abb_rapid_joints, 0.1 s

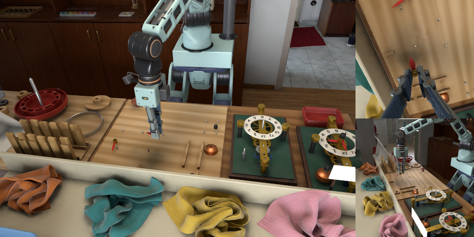R joints -19 47 -37 79 29 63 71, 614 -41 124, 1 -1 -100, -100 7 -1, 15. Torso joints 313. Base. Camera 1243 196 681, -77 -20 -61, -21 98 -6
MoveAbsJ [-18.6,46.8,-36.8,79.4,29.2,62.7,71.4], vmax, fine, tool0;
g_MoveTo 14.8;
Set_torso [312.7];
Set_base [0.0,0.0,0.0];

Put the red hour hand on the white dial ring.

MoveAbsJ [-24.4,43.6,-36.8,83.8,28.1,61.9,74.9], vmax, fine, tool0;
g_MoveTo 8.7;
Set_base [0.1,-0.1,0.0];
